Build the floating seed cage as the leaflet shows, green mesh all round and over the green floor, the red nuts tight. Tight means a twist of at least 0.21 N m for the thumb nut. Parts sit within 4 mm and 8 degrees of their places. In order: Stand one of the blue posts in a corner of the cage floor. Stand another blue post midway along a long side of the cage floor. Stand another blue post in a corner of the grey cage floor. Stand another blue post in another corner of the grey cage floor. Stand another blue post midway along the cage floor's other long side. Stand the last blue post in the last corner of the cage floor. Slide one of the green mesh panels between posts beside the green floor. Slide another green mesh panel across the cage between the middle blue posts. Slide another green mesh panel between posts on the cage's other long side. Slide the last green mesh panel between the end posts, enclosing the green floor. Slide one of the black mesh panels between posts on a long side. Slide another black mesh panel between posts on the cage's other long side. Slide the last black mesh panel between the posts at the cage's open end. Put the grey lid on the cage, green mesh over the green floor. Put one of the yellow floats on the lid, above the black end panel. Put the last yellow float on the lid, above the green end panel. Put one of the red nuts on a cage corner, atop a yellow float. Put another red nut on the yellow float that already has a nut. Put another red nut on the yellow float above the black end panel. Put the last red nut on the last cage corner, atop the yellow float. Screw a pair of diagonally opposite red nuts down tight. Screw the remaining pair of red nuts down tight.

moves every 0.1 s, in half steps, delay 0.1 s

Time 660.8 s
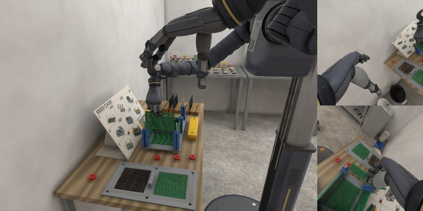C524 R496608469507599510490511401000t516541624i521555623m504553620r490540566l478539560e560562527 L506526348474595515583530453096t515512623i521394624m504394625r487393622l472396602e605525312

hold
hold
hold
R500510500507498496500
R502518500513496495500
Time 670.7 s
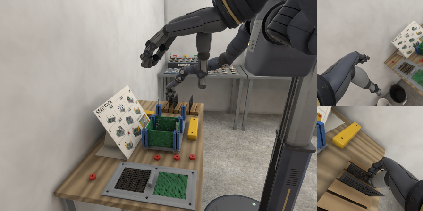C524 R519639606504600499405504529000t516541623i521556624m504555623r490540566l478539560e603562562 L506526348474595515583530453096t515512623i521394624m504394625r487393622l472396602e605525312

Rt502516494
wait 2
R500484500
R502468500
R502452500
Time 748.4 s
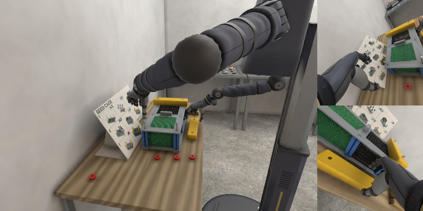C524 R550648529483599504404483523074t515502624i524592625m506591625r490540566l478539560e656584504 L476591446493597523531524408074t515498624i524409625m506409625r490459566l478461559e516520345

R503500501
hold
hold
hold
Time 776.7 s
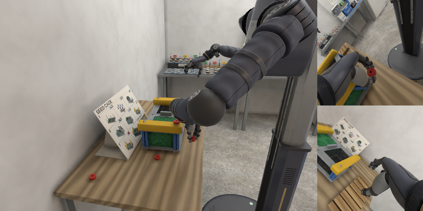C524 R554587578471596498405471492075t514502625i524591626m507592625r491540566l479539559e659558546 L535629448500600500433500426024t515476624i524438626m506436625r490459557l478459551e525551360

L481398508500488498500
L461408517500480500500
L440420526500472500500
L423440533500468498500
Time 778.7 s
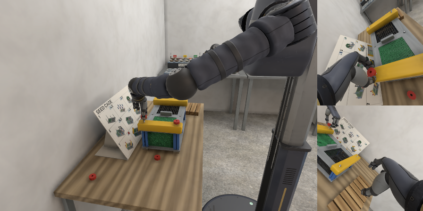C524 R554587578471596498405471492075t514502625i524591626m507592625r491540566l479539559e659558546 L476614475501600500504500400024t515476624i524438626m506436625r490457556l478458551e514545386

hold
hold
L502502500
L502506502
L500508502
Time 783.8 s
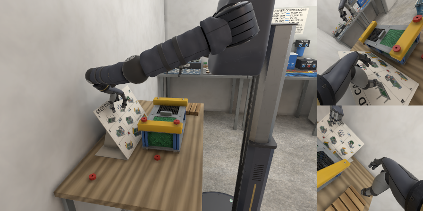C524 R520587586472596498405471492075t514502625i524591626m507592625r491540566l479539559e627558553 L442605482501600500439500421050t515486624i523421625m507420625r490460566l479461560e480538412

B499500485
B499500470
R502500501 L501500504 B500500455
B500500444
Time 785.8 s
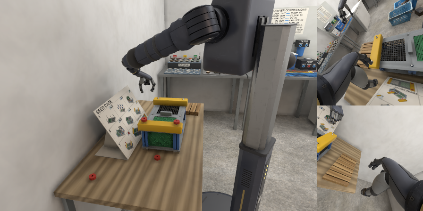C524 R596587599474596512413471540075t514502625i524591626m507592625r491540566l479539559e671558519 L476604547500600499408500462050t515486624i523421625m507420625r490460566l479461560e473538469

L500472500
L499458499
L500450497
L500456500
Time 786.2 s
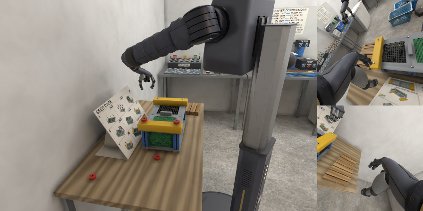C524 R596587599474596512413471540075t514502625i524591626m507592625r491540566l479539559e671558519 L476597547500600499408500462050t515486624i523421625m507420625r490460566l479461560e471537467

L501470501
L503484500
hold
L499500499
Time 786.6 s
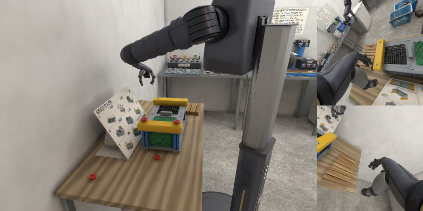C524 R596587599474596512413471540075t514502625i524591626m507592625r491540566l479539559e671558519 L477591548500600499408500462050t515486624i523421625m507420625r490460566l479461560e469534466

hold
hold
hold
R500504500 L500504500
R500516500e500516500 L500516500e499512501
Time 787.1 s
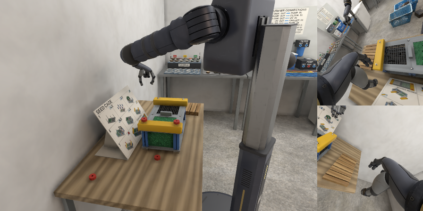C524 R596587598474596512413471540075t514502625i524591626m507592625r491540566l479539559e671558519 L476592547500600499408500462050t515486624i523421625m507420625r490460566l479461560e469534466

R500534500e500534500 L500534500e499530501
R500546500e499544499 L500546500e500544500
R500548500e499544499 L499548501e501544501
R500546500e500542500 L500546500e501544501
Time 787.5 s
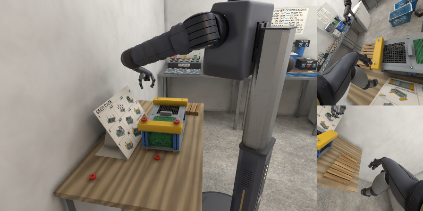C524 R596594598474596512413471540075t514502625i524591626m507592625r491540566l479539559e671564518 L476598547500600499408500462050t515486624i523421625m507420625r490460566l479461560e469540466

R500542500e500542500 L500542500e500542500
R500536500e501540501 L500536500e499540499
R500524500e503534503 L500524500e496532498
R499510499
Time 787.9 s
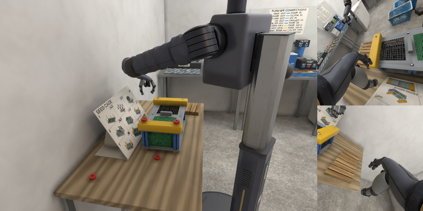C524 R596603599474596512413471540075t514502625i524591626m507592625r491540566l479539559e671573518 L476608547500600499408500462050t515486624i523421625m507420625r490460566l479461560e469549466

L499500499
hold
hold
hold
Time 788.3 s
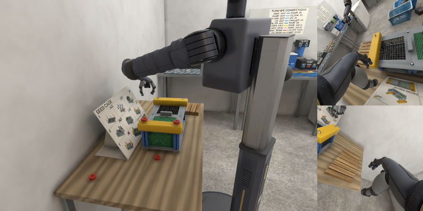C524 R596604598474596512413471540075t514502625i524591626m507592625r491540566l479539559e671575519 L476609547500600499408500462050t515486624i523421625m507420625r490460566l479461560e469551466

hold
Le508518500
Le517534501
Le518536502
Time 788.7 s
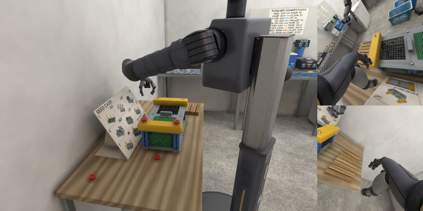C524 R596605598474596512413471540075t514502625i524591626m507592625r491540566l479539559e671575519 L476609547500600499408500462050t515486624i523421625m507420625r490460566l479461560e469552466

Le520532504
Le522530507
Le524528508
Le525528510
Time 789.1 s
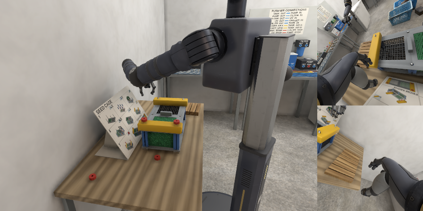C524 R596604598474596512413471540075t514502625i524591626m507592625r491540566l479539559e671575519 L476609547500600500408500462050t515486624i523421625m507420625r490460566l479461560e474560467

Le526526511
Le528524513
Le529522514
L500502500e528516513
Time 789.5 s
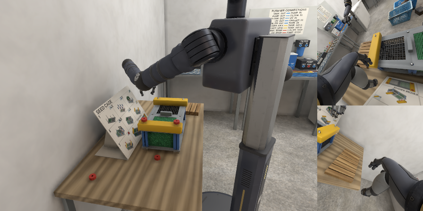C524 R596605598474596512413471540075t514502625i524591626m507592625r491540566l479539559e671575519 L476609547500600500408500462050t515486624i523421625m507420625r490460566l479461560e480565469

Le515508508
hold
hold
R500498500
hold
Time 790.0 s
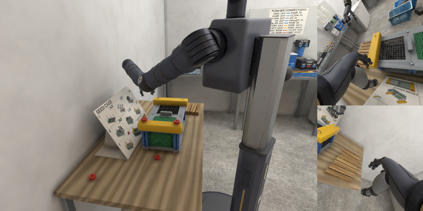C524 R596605598474596512413471540075t514502625i524591626m507592625r491540566l479539559e671575519 L476609548500600499408500462050t515486624i523421625m507420625r490460566l479461560e483568471

L502492496
L501474489e485500484
L503464473500498500500e472504463
L505468446500496500500e463518436
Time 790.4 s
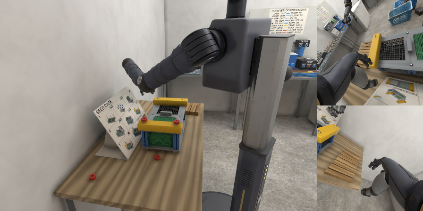C524 R596605599474596512413471540075t514502625i524591626m507592625r491540566l479539559e671575519 L476607547500600499408500462050t515486624i523421625m507420625r490460566l479461560e482568470

L511480420500494500500e458530409
L515492403499490499500e466538394
L518498398499488499500
L516500396499486499500
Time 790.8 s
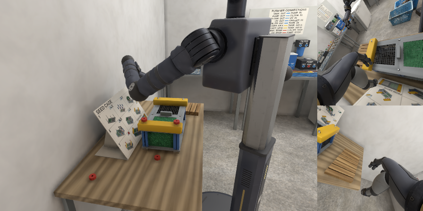C524 R596604599474596512413471540075t514502625i524591626m507592625r491540566l479539559e671575519 L478602531499600499410499457050t515486624i523421625m507420625r490460566l479461560e474574451

L515500397499486499500
L515502397501486499500
L515502397501486499500
L514500396499486499500
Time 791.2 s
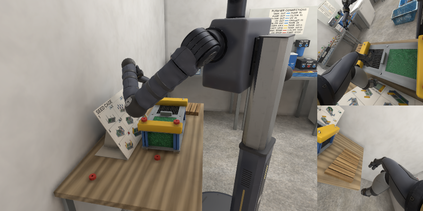C524 R596604599474596512413471540075t514502625i524591626m507592625r491540566l479539559e671575519 L482602508500600500415500448050t515486624i523421625m507420625r490460566l479461560e473581427

L514500396499488499500
L515502397499488499500
L516506399499486499500
L516514399499486501500e536476379
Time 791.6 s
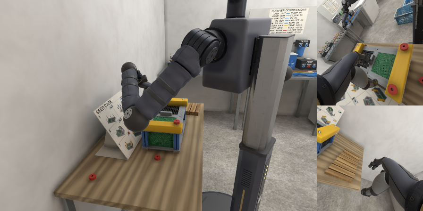C524 R596604599474596512413471540075t514502625i524591626m507592625r491540566l479539559e671575519 L485602486500600500420500440050t515486624i523421625m507420625r490460566l479461560e476581402

L515522400499488501500e544466379
L515532403499488499500e550454382
L513548410499486499500e556452392
L511566423500488500500e562464414
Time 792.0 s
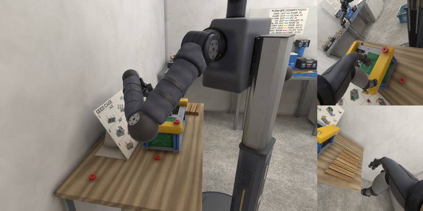C524 R596604598474596512413471540075t514502625i524591626m507592625r491540566l479539559e671575519 L489606464500600500427500432050t515486624i523421625m507420625r490460566l479461560e485574375

L509580441500490500500
L506592465
L502602482497498500500
L500606494499498501500
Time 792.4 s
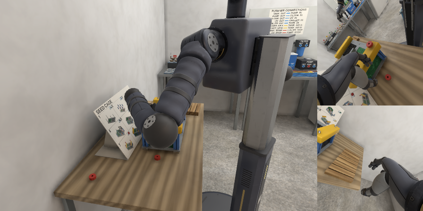C524 R596604598474596512413471540075t514502625i524591626m507592625r491540566l479539559e671575519 L491623451500600501432500426050t515486624i523421625m507420625r490460566l479461560e498570362

L500600500
L501590501m499499500
L503572503e520534522
L501550501
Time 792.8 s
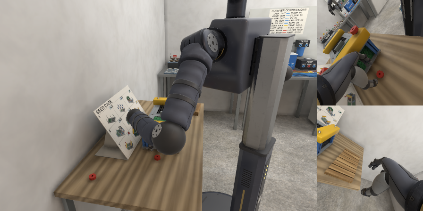C524 R596604598474596512413471540075t514502625i524591626m507592625r491540566l479539559e671575519 L491645450500600500433500426050t515486624i523421625m507421625r490460566l479461560e503577365

L500528500
L499512499
hold
hold
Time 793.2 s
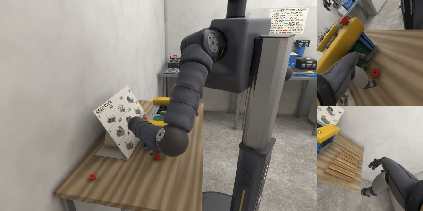C524 R596604598474596512413471540075t514502625i524591626m507592625r491540566l479539559e671575519 L491653450500600500433500426050t515486624i523421625m506421625r490460566l479461560e505581367

hold
hold
L500514500t500497500i501503500m500504500
L501528501t500495500i501505500m500505500
L501534501t500495500i500505500m500505500
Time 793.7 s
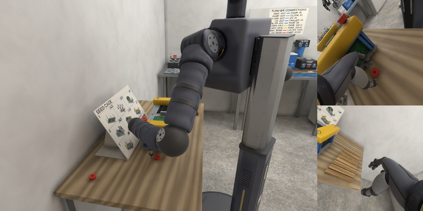C524 R596604598474596512413471540075t514502625i524591626m507592625r491540566l479539559e671575519 L491655450500600500433500426047t515485624i524422625m506423625r490460566l479461560e505581368

L503530500t500496500i500505500m500505500
L503518500t500496500i500505500m500505500
Lt500496500i500504500m500505500
Lt500496500i500504500m500505500
